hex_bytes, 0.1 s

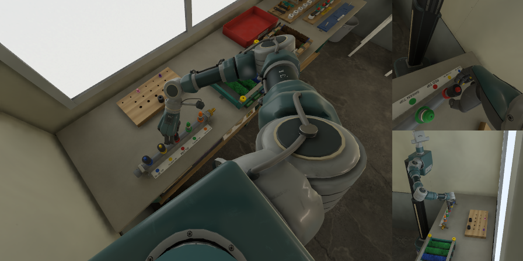R -98 643 261, -2 100 0, -34 0 -94, 45, tips 14 17 124, 24 77 125, 6 77 125, -10 40 66, -21 39 59. Base. Head -34 66. Camera 754, 0 91 40, 100 0 0

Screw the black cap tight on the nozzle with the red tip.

7FA8087F77F07EF56B888800800800800800800800800800800800800800800800800800800800800
